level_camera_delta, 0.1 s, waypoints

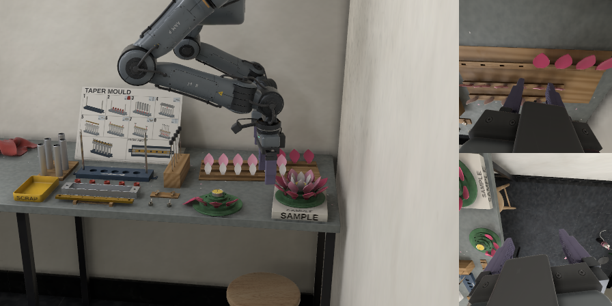R 112 656 1572, 0 100 0, 12 0 -99, 94. L 140 788 2204, 0 100 -3, 99 0 -17, 46. Base. Camera 898, 0 36 93, 100 -1 0

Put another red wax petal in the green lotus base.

R501500500 L510507530500487500500 B501500500
